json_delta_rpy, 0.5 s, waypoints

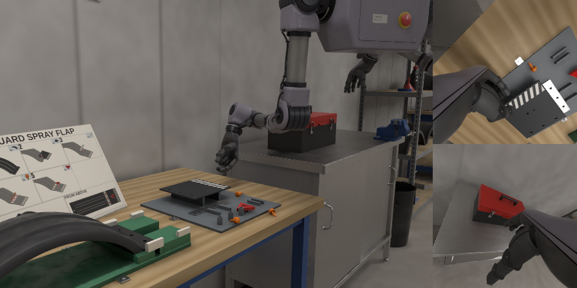R 428 -294 360, 0 0 -100, 100 0 0, 96, tips 15 -12 123, 26 105 124, 5 106 125, -16 106 122, -40 102 103. L 283 391 99, -44 78 -44, -22 38 90, 23, tips 15 -28 124, 22 -66 126, 5 -66 125, -11 -40 66, -27 -38 60. Base. Camera -1036 833 409, 94 -31 -17, -31 -95 0

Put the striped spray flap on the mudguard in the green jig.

{"right": {"position": {"x": -0.2, "y": 0.0, "z": -0.1}}, "left": {"position": {"x": -32.0, "y": 37.9, "z": -60.4}, "rotation": {"roll": 0.0, "pitch": -0.2, "yaw": 1.7}, "thumb": {"thumb_x": 0.1, "thumb_y": 0.1, "thumb_z": 0.0}, "index": {"index_x": 0.0, "index_y": -0.5, "index_z": 0.0}, "middle": {"middle_x": 0.0, "middle_y": -0.5, "middle_z": 0.2}, "ring": {"ring_x": 0.1, "ring_y": 0.6, "ring_z": -0.6}, "little": {"little_x": 0.1, "little_y": -0.7, "little_z": 0.0}}, "base": {"forward": 0.1, "left": 0.1, "turn_left": 0.0}}
